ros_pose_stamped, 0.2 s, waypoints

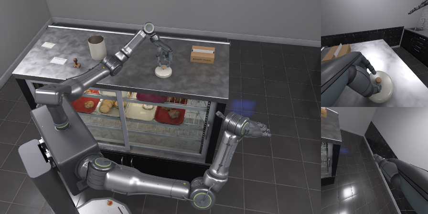R 689 -496 177, 0 0 -100, 100 0 0, 34, tips 66 124 88, 32 168 118, 5 183 121, -21 173 115, -47 147 101. L 802 261 56, -33 -37 -87, -75 67 0, 19, tips 17 -30 148, 18 -81 149, 7 -52 88, -12 -48 79, -25 -46 71. Camera -34 -895 1218, 38 55 -74, 82 -58 -1
right_pose: {position: {x: 0.6886, y: -0.4961, z: 0.1767}, orientation: {x: -0.707, y: -0.707, z: 0.001, w: 0.001}}
right_gripper: {position: 0.0340}
right_thumb: {thumb_x: 0.0661, thumb_y: 0.1238, thumb_z: 0.0884}
right_index: {index_x: 0.0318, index_y: 0.1685, index_z: 0.1184}
right_middle: {middle_x: 0.0052, middle_y: 0.1828, middle_z: 0.1210}
right_ring: {ring_x: -0.0210, ring_y: 0.1729, ring_z: 0.1154}
right_little: {little_x: -0.0470, little_y: 0.1466, little_z: 0.1014}
left_pose: {position: {x: 0.8016, y: 0.2613, z: 0.0556}, orientation: {x: 0.395, y: -0.882, z: 0.104, w: 0.234}}
left_gripper: {position: 0.0192}
left_thumb: {thumb_x: 0.0174, thumb_y: -0.0295, thumb_z: 0.1483}
left_index: {index_x: 0.0181, index_y: -0.0813, index_z: 0.1493}
left_middle: {middle_x: 0.0074, middle_y: -0.0518, middle_z: 0.0883}
left_ring: {ring_x: -0.0121, ring_y: -0.0479, ring_z: 0.0787}
left_little: {little_x: -0.0254, little_y: -0.0464, little_z: 0.0710}

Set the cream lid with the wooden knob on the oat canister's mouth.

right_pose: {position: {x: 0.6886, y: -0.4961, z: 0.1765}, orientation: {x: -0.707, y: -0.707, z: 0.001, w: 0.000}}
right_gripper: {position: 0.0344}
right_thumb: {thumb_x: 0.0665, thumb_y: 0.1234, thumb_z: 0.0884}
right_index: {index_x: 0.0316, index_y: 0.1718, index_z: 0.1142}
right_middle: {middle_x: 0.0052, middle_y: 0.1830, middle_z: 0.1206}
right_ring: {ring_x: -0.0210, ring_y: 0.1729, ring_z: 0.1155}
right_little: {little_x: -0.0474, little_y: 0.1468, little_z: 0.1014}
left_pose: {position: {x: 0.7981, y: 0.2571, z: 0.0449}, orientation: {x: 0.394, y: -0.882, z: 0.105, w: 0.236}}
left_gripper: {position: 0.0187}
left_thumb: {thumb_x: 0.0172, thumb_y: -0.0300, thumb_z: 0.1478}
left_index: {index_x: 0.0175, index_y: -0.0812, index_z: 0.1493}
left_middle: {middle_x: 0.0073, middle_y: -0.0517, middle_z: 0.0887}
left_ring: {ring_x: -0.0118, ring_y: -0.0478, ring_z: 0.0785}
left_little: {little_x: -0.0247, little_y: -0.0463, little_z: 0.0706}
